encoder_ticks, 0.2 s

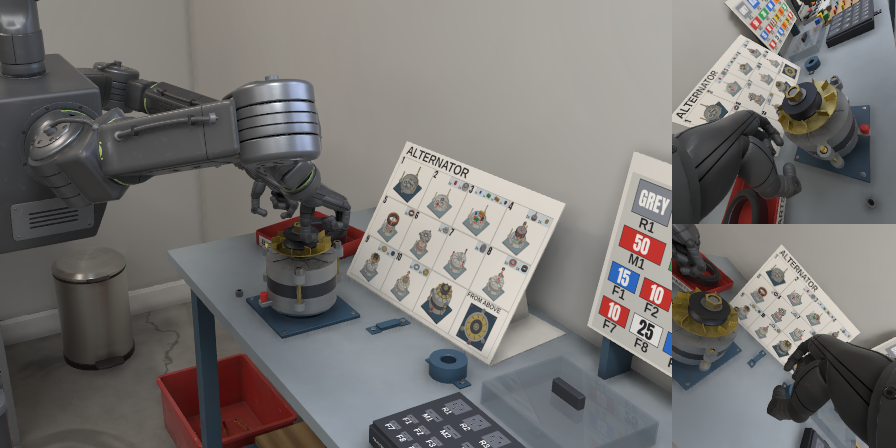R joints 121 54 -133 133 51 -54 84, 455 -171 222, 0 0 -100, 98 18 0, 13, tips 14 21 90, 14 57 92, 6 37 62, -8 33 56, -18 33 50. L joints 72 50 -87 115 59 -51 30, 485 93 157, -2 -2 -100, -73 68 0, 15, tips 14 -20 90, 14 -59 91, 6 -37 62, -8 -34 55, -18 -33 50. Torso joints 822. Base. Camera -136 -1307 795, 44 81 -39, 88 -48 0
3430,2659,533,3566,2626,1433,3001,13,14,21,90,14,57,92,6,37,62,-8,33,56,-18,33,50,2870,2613,1056,3361,2718,1463,2389,15,14,-20,90,14,-59,91,6,-37,62,-8,-34,55,-18,-33,50,822,0,0,2048

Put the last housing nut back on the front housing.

3430,2661,534,3567,2627,1433,2998,13,14,21,91,14,58,92,6,37,62,-8,33,55,-17,33,49,2838,2646,1069,3444,2589,1380,2590,15,14,-21,90,14,-59,91,6,-37,61,-8,-34,55,-18,-33,50,822,0,0,2048
